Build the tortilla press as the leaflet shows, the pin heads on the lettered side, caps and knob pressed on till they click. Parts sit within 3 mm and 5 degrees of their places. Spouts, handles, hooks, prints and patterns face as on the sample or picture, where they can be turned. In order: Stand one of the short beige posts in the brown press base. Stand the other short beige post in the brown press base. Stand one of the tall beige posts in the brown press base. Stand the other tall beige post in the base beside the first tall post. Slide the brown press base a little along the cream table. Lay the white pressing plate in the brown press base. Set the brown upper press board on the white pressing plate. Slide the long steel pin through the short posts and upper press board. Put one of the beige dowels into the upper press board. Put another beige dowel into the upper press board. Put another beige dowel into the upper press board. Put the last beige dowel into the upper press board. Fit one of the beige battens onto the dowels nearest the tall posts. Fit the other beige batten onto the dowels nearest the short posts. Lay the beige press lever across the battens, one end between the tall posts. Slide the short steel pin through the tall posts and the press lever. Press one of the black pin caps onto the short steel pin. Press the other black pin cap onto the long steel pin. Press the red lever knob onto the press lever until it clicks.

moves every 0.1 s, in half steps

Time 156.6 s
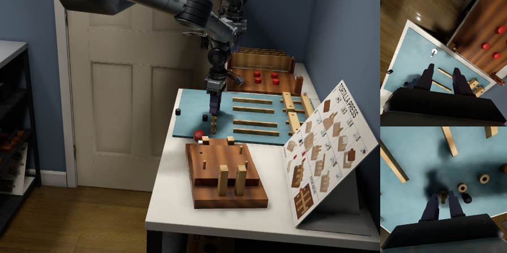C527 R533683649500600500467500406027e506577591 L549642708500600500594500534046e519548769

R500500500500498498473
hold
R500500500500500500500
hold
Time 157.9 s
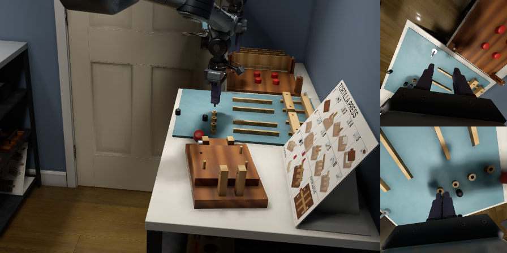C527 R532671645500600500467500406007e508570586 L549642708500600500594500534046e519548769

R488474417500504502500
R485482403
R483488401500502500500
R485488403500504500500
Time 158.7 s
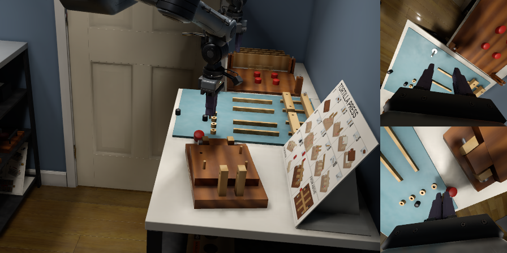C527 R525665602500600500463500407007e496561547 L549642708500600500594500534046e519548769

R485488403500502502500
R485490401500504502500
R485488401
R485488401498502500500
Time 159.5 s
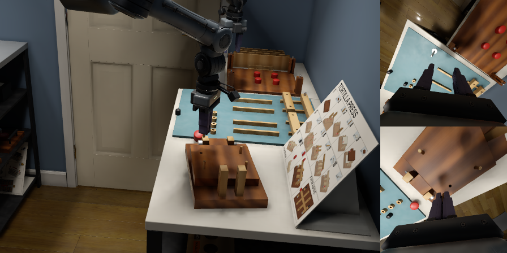C527 R519661559500600500459500409007e470553521 L549642708500600500594500534046e519548769

R493538456500502500500
R499542480
R500534494
R500518500
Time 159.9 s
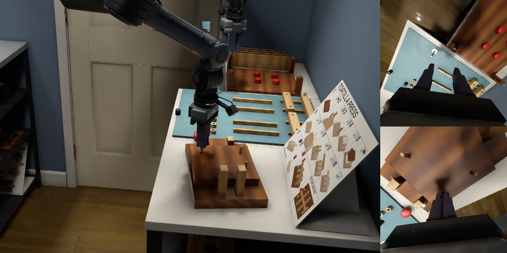C527 R518668555500600500458500409007e468557520 L549642708500600500594500534046e519547769

hold
hold
hold
R498502502
R496506504
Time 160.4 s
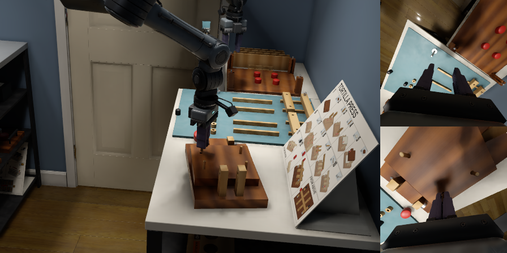C527 R518669555500600500458500409007e469557520 L549642708500600500594500534046e519547769

R496508504
R498508504
R498510502
R498510500
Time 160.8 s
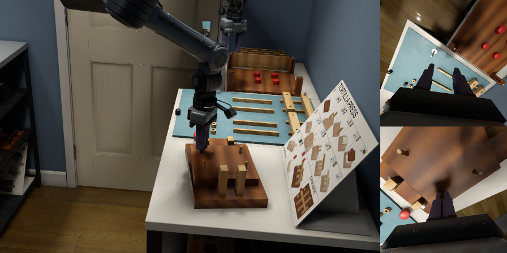C527 R517671556500600500458500409007e469558520 L549642708500600500594500534046e519547769

R498512500
R496514500
R494516502
R494518502
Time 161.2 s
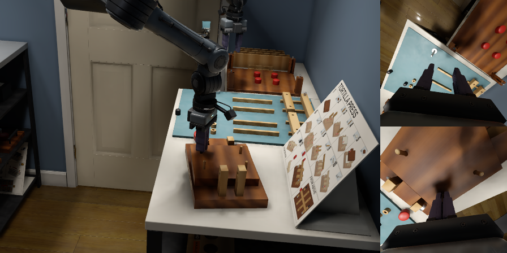C527 R517672556500600500458500409007e469559520 L549642708500600500594500534046e519547769

R494520502
R494524502
R492526503
R490526503
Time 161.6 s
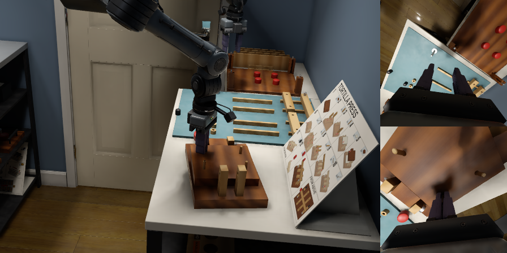C527 R517674556501600500458500409007e470560521 L549642708500600500594500534046e519547769

R488526503
R488528503
R486526503
R496502502500500500500
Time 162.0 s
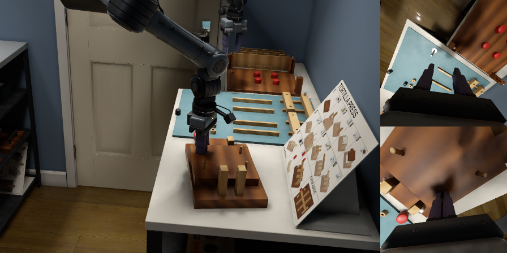C527 R517675556501600500458500409007e470561521 L549642708500600500594500534046e519547769

hold
hold
L500500500
hold
hold
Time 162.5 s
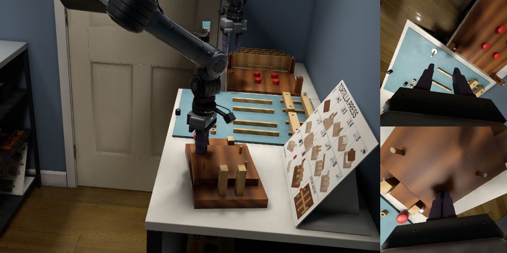C527 R517675556501600500458500409007e469561521 L549642708500600500594500534046e519548769

R500500498502500502500
R502498496
hold
R502496498498500500517
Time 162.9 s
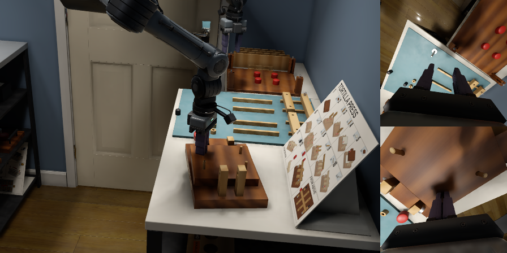C527 R517675556500600501458501409007e469561521 L549642708500600500594500534046e519548769

R502496498
R502498498500500500500
hold
hold
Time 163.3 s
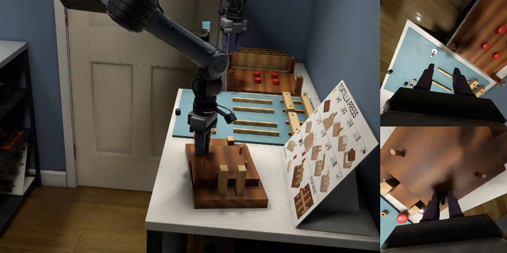C527 R518674555500600500458500409024e470561521 L549642708500600500594500534046e519547769

hold
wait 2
R500484500
R500466500
R500448498
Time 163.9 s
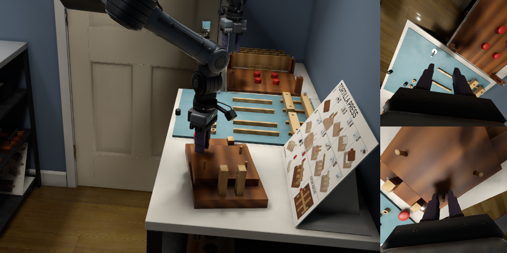C527 R518671555500600500458500409024e469559520 L549642708500600500594500534046e519548769

R494436496
R481426489
R469420482
R460420477e444460476
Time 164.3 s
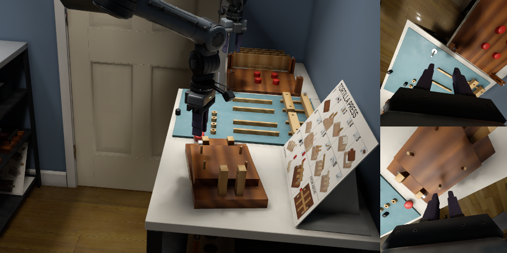C527 R514655553500600500458500409024e461551515 L549642708500600500594500534046e519548769

R458426475e440464476
R466444480
R479466487
R490484495
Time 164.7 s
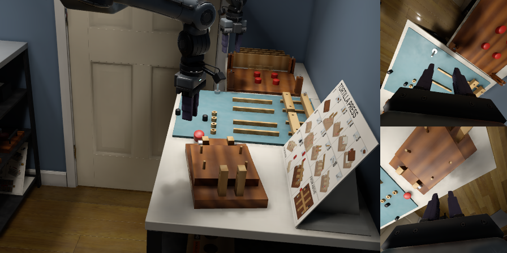C527 R507642549500600500458500409024e450546511 L549642708500600500594500534046e519547769

hold
R500500500
hold
hold
B503495500
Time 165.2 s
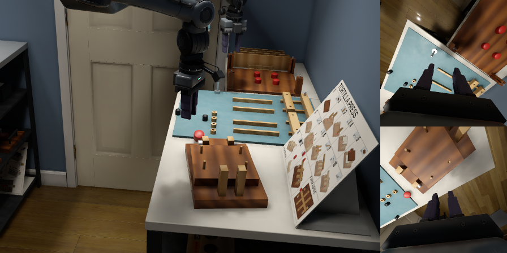C527 R506641549500600500458500409024e449546511 L549642708500600500594500534046e519547769

B510488500
B517479500
B523470500
B528463500
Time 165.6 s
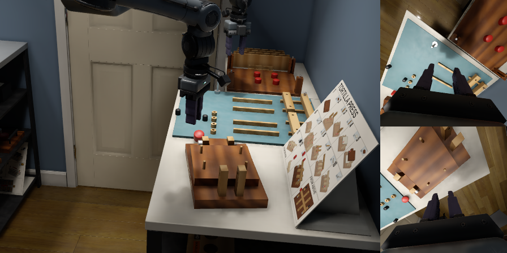C527 R510641539500600500458500409024e454546501 L553642699500600500594500534046e523547759

B532458500
B536453500
B538450500
B539448499
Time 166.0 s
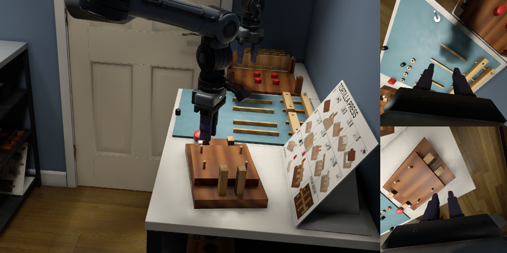C527 R518641518500600500458500409024e463546477 L562642678500600500594500534046e533547736

B539448499
B538450500
B536453500
B533458500
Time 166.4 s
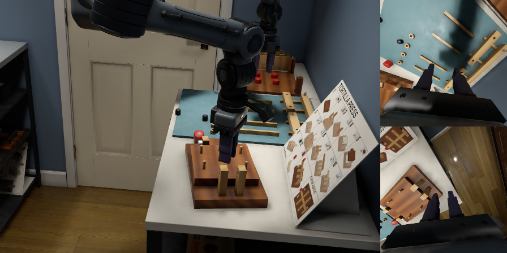C527 R530641489500600500458500409024e474546451 L574642648500600500594500534046e544547709

B529464500
B523470500
B517478500
B510486500
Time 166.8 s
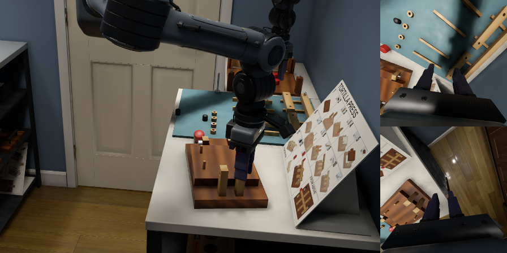C527 R537641472500600500458500409024e480546435 L580642632500600500594500534046e551547693

hold
hold
hold
hold
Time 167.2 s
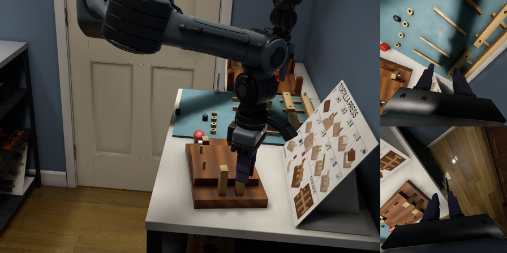C527 R537641471500600500458500409024e481546434 L581642631500600500594500534046e551547692

hold
hold
L508508499500504500500
L520518497500510500500
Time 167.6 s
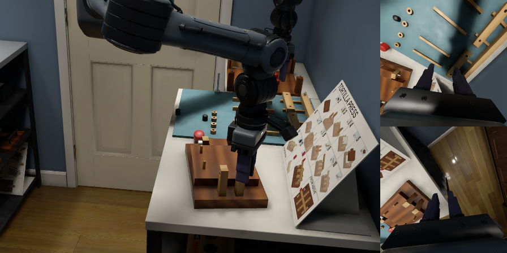C527 R537641471500600500458500409024e481546434 L581643631500600500594500533046e551548691

L536530493500518500500
L550542492500526500500
L558550492500530500500
L560554492500532500500
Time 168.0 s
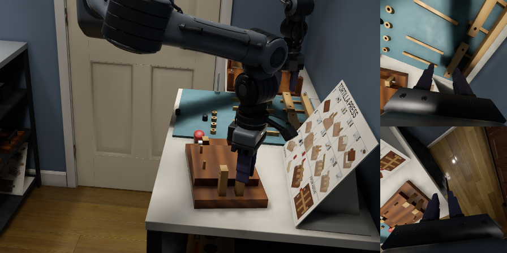C527 R538641471500600500458500409024e481546434 L592652629499600500599501515046e557551685

L560556492500532498500
L556556492500528498500
L538556493500518500500e523522460
L520554497500510500500e514518471
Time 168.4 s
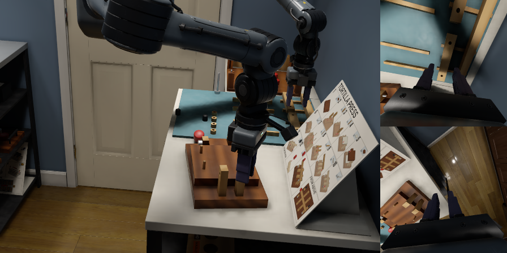C527 R538641471500600500458500409024e481546434 L602663627500600500600500496046e563556675

L506542500
L500530502
L500518500
hold
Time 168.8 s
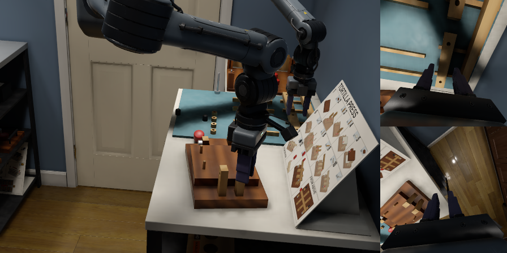C527 R538641471500600500458500409024e481546434 L604671627499600500600501493046e564559672

hold
hold
hold
hold
L500510500
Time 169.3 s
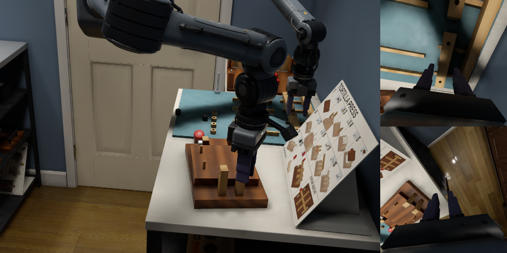C527 R538641471500600500458500409024e481546434 L604671627500600500600500493046e564559672

L500522500
L498538500
L498548500
L500540500
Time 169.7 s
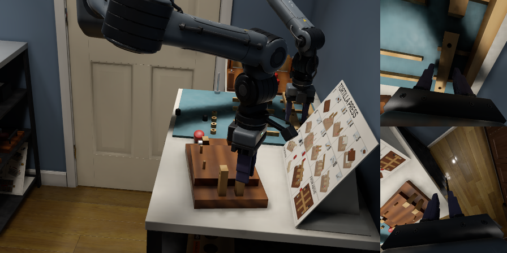C527 R538641471500600500458500409024e481546434 L604679627499600500600501493046e565564670

L502526500
L500514500
hold
hold
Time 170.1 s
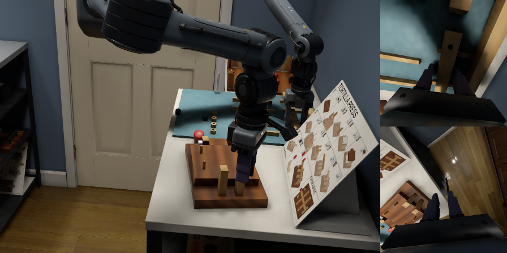C527 R538641471500600500458500409024e481546434 L604683627500600500600500493046e565566668

L502498500500498498460
L500498500500498498460
L500500500500500500460
hold
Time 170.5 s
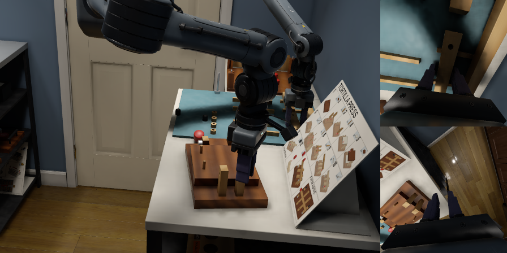C527 R538641471500600500458500409024e481546434 L604683627500600500600500494034e565566669

L500500500500500500466
hold
hold
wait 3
L500484500
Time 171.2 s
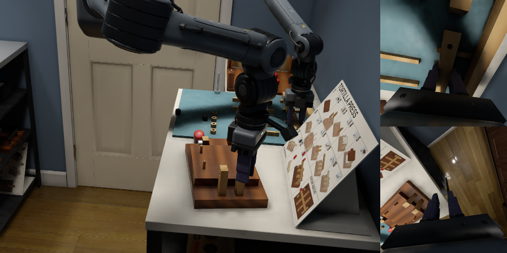C527 R538641471500600500458500409024e481546434 L604683627500600500600500494029e565566669

L498464498
L493444490500504500500e499464514
L482436479500512502500
L466446452500522502500
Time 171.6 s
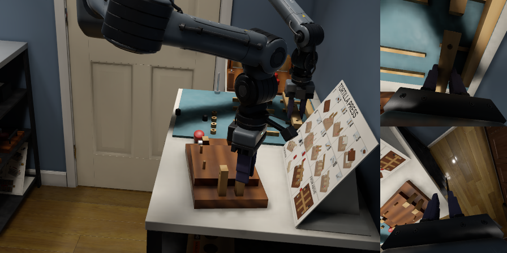C527 R538641471500600500458500409024e481546434 L602672625500600500599500490029e564559672

L449462430500530500500
L438472418500534500500
L438474416500536502500e519484459
L440478416500538500500e520486450
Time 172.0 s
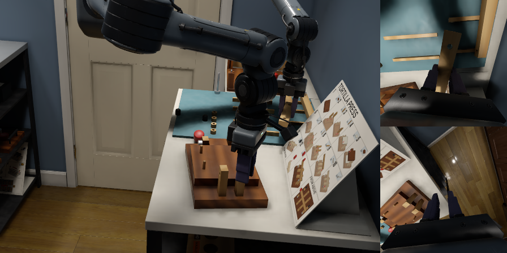C527 R537641471500600500458500409024e481546434 L591665610500600500595500469029e567556666

L438482416500538500500e520490446
L436486416500536502500
L438486416500536502500
L440488414500538500500
